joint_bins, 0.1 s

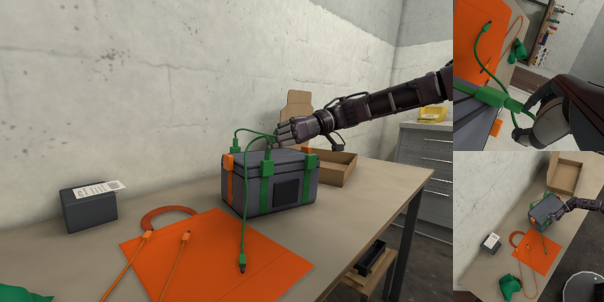R joints 82 100 -104 77 0 52 4, 424 -527 202, 90 -13 -41, 17 99 4, 17, tips 13 19 105, 15 60 106, 5 36 62, -9 33 55, -18 33 50. Torso joints 628. Base. Camera 351 44 314, 32 -92 -22, -94 -33 1

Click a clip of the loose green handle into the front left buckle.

128 128 128 128 128 128 128 42 128 128 128 128 128 128 128 128 128 128 128 128 128 128 128 128 128 128 128
